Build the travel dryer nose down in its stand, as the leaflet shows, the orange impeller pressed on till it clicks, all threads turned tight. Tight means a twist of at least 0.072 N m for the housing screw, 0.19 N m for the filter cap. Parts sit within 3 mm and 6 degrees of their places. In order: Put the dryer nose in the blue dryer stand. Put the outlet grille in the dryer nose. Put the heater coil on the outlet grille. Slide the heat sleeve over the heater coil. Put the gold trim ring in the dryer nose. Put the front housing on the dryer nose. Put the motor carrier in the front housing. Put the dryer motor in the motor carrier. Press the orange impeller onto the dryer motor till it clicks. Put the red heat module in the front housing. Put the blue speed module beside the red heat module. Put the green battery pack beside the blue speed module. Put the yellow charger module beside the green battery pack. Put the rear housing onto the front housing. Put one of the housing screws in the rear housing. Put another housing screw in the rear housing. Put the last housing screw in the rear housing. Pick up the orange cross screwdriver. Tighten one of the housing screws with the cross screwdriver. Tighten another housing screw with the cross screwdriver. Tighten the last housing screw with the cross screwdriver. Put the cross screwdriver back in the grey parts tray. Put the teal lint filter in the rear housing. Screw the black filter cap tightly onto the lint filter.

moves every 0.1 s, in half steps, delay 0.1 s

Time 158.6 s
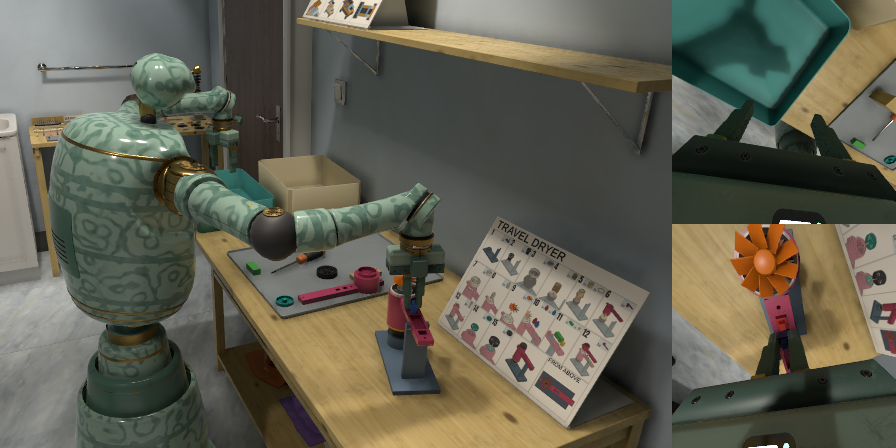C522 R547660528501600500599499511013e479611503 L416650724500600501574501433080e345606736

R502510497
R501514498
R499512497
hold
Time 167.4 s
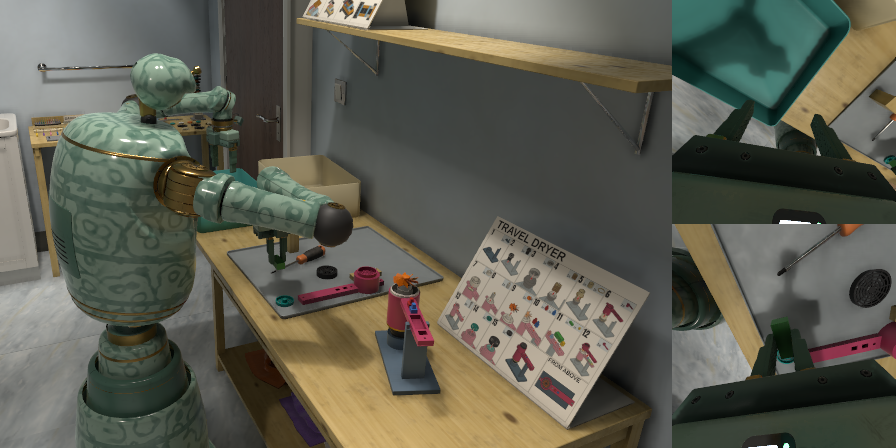C522 R470678614502600501591498542021e504626553 L416650724500600501574500433080e345606736

R569458415497508496500
R570460413499508497500
R570460413499508497500
R570460413499508497500
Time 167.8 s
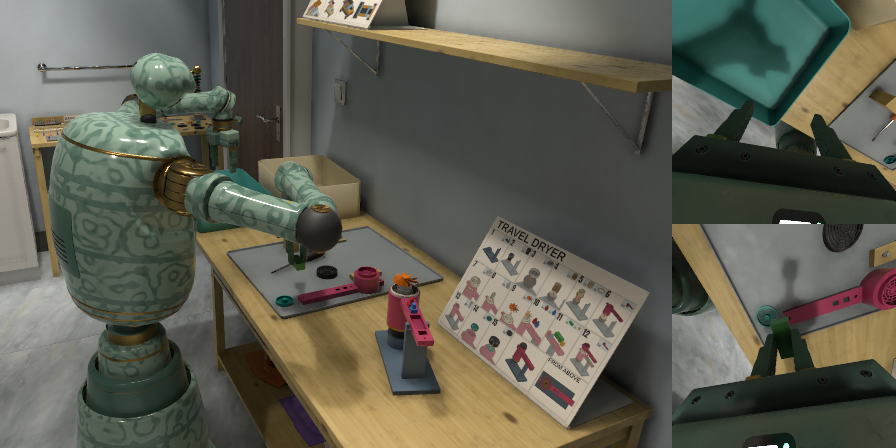C522 R485670596504600501593496537021e497618528 L416650724500600501574500433080e345606736

R571462411497510496500
R572464412497510496500
R571464414499508497500
R572464412499508497500
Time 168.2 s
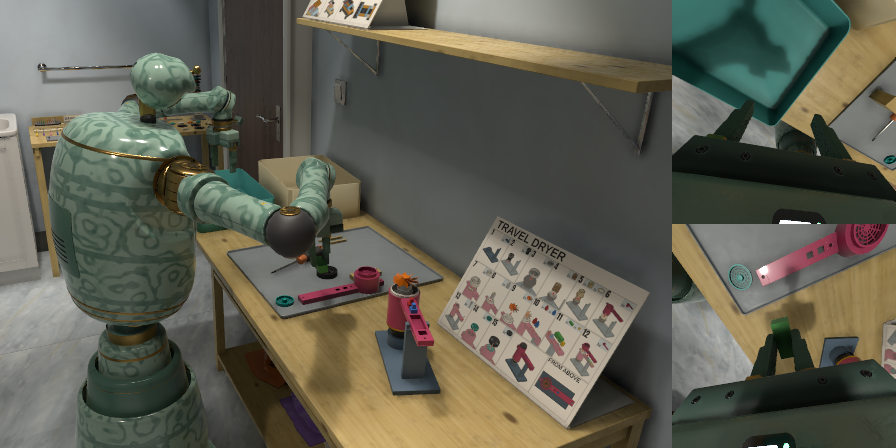C522 R499662578506600500595494531021e485612509 L416650724500600501574500433080e345606736

R571466411498508495500
R571470411498510495500
R571470411497510496500
R571472411499508497500e474500481
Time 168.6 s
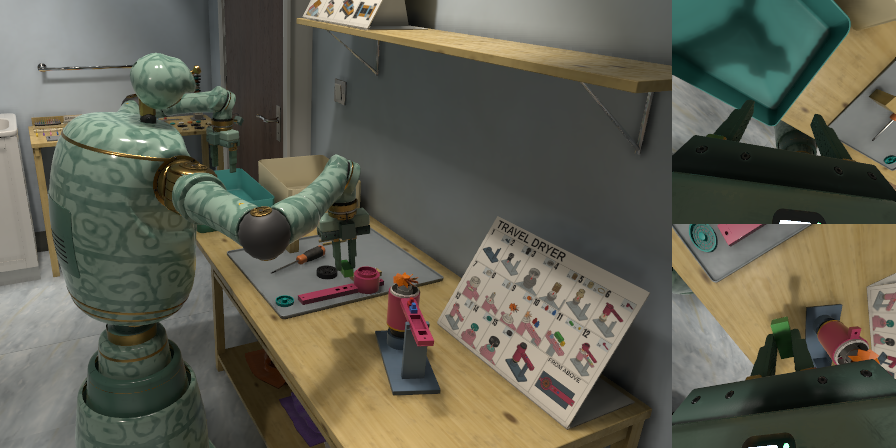C522 R516654557509600499597492524021e472608498 L416650724500600501574500433080e345606736

R572474412499508497500e482504487
R573478410497510496500
R573482410497510496500
R573486410498508495500
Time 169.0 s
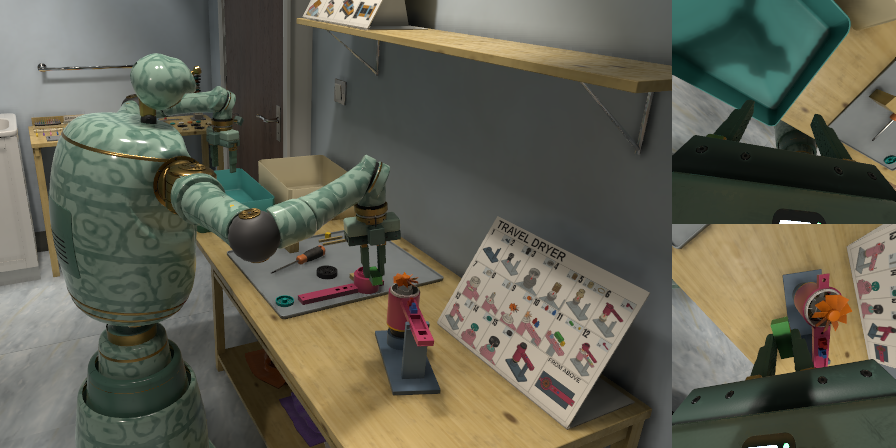C522 R529650541510600498598491519021e470609496 L416650724500600501574501433080e345606736

R572494409498508495500
R570510413497510496500
R565526422497508496500
R547540446497506496500
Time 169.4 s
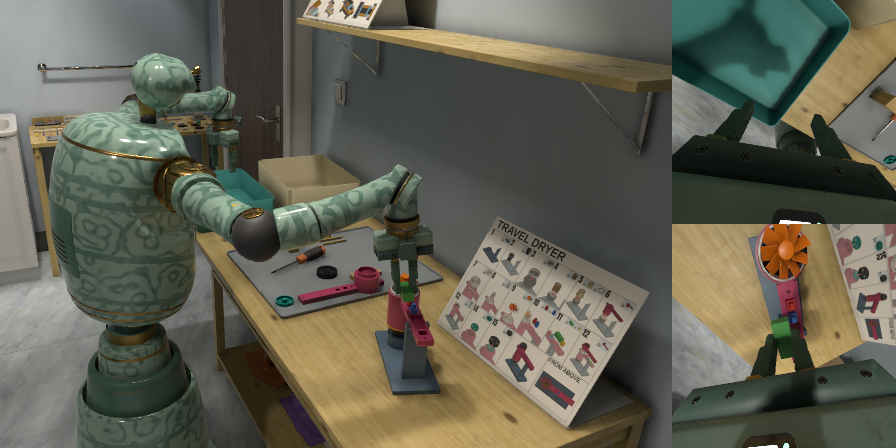C522 R544651523511599498599489513021e471609497 L416650724500600501574501433080e345606736

R526544471
R510528490
R503510499
hold
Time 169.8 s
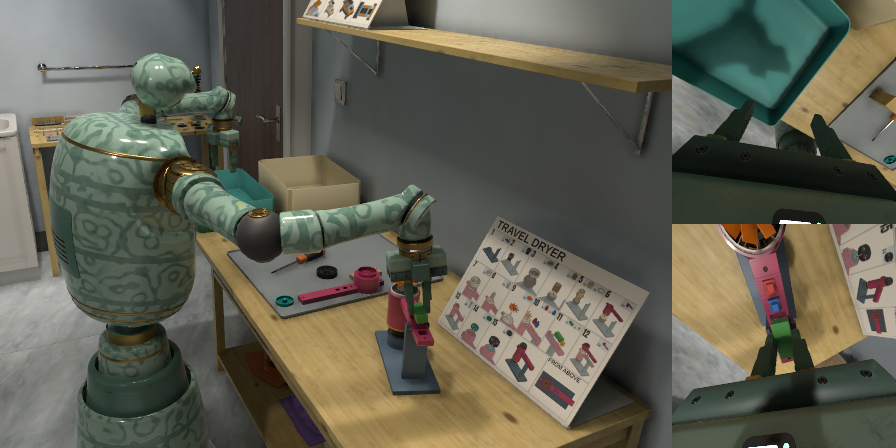C522 R549657517513599497599488511021e473609498 L416650724500600501574501433080e345606736

hold
hold
R500504500
R499510502
R499512502500498500500
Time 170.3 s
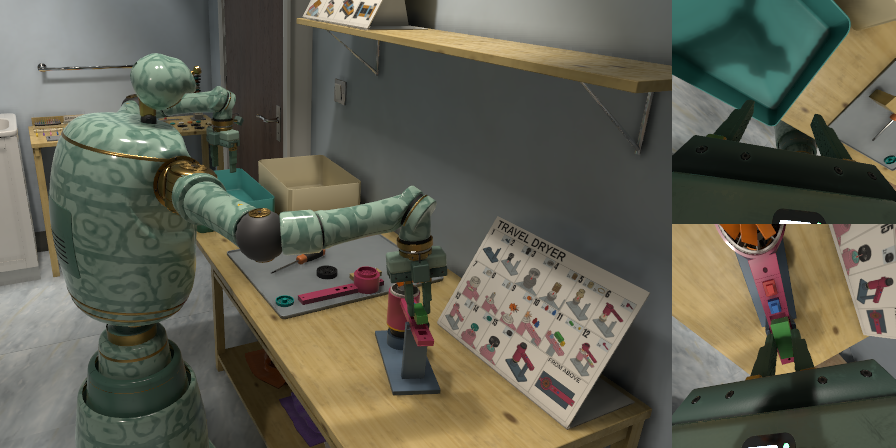C522 R549658517513599497599488511021e473609498 L416650724500600501574501433080e345606736

R498510499
R496506503
R493502505
R493502505502500505500
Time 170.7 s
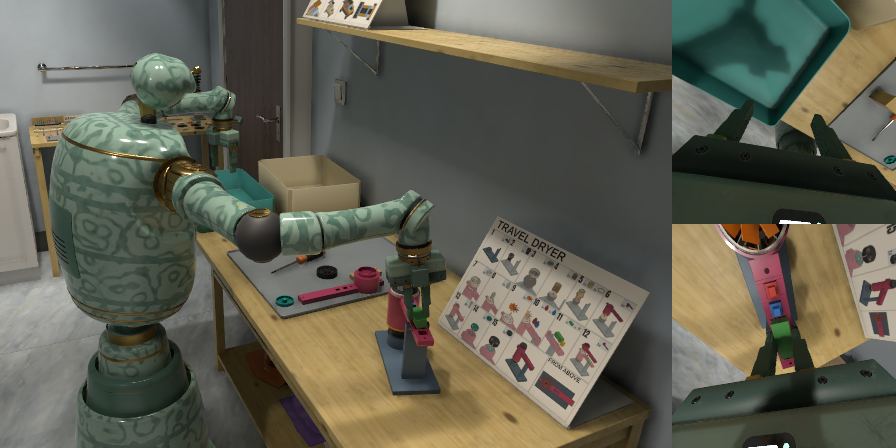C522 R548660518513599497598488512021e472609498 L416650724500600501574501433080e345606736

R497502501504500514500
R503506499504500518500
R503506499505500516500
R503504499503500511500
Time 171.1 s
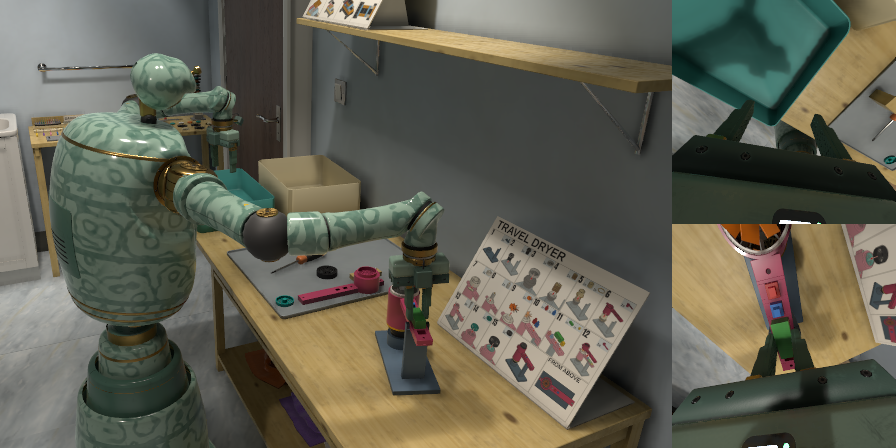C522 R548661518502600500599498512021e477610502 L416650724500600501574501433080e345606736

R501502498
R501504498
R499508497
R499510497
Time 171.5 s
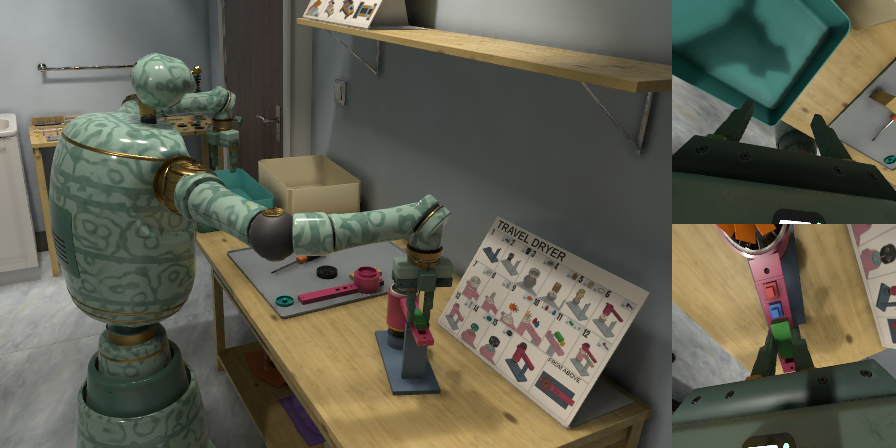C522 R549663518500600500599500512021e478611502 L416650724500600501574501433080e345606736

hold
hold
R500500500
hold
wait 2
